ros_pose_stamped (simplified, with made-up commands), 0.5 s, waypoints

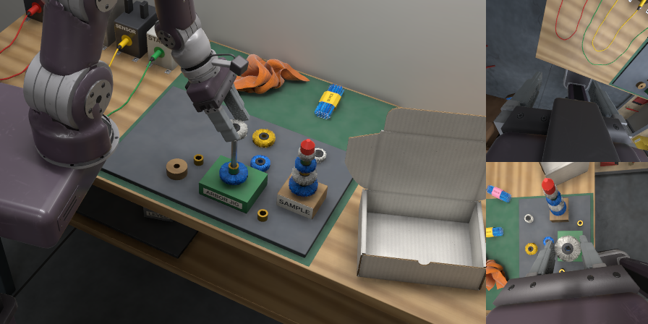R 328 -369 195, -3 -49 -87, -100 5 0, 49. L 459 243 317, 0 0 -100, 0 -100 0, 94. Base. Camera -748 -676 1229, 68 18 -71, 29 -96 3
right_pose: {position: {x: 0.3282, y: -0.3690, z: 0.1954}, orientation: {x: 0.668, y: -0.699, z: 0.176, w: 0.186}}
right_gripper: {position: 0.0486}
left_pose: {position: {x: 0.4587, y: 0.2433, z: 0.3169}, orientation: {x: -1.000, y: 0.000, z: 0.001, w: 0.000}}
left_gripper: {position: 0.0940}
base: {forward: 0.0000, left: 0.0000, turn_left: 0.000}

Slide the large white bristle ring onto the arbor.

right_pose: {position: {x: 0.3301, y: -0.3687, z: 0.1567}, orientation: {x: 0.668, y: -0.699, z: 0.176, w: 0.185}}
right_gripper: {position: 0.0434}
left_pose: {position: {x: 0.4587, y: 0.2432, z: 0.3170}, orientation: {x: -1.000, y: 0.000, z: 0.001, w: 0.000}}
base: {forward: 0.0001, left: 0.0000, turn_left: 0.000}
